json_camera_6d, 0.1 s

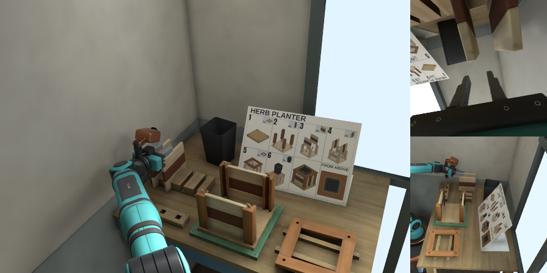R -150 45 1368, 50 -38 78, -87 -22 45, 34. Camera 958, -8 -84 -54
{"arm": {"position": [-0.150, 0.045, 1.368], "rotation": [0.000, 0.901, 0.433, -0.866, -0.216, 0.451], "gripper": 0.034}}

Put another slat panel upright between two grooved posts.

{"arm": {"position": [-0.150, 0.057, 1.378], "rotation": [0.011, 0.899, 0.438, -0.872, -0.206, 0.444], "gripper": 0.034}}
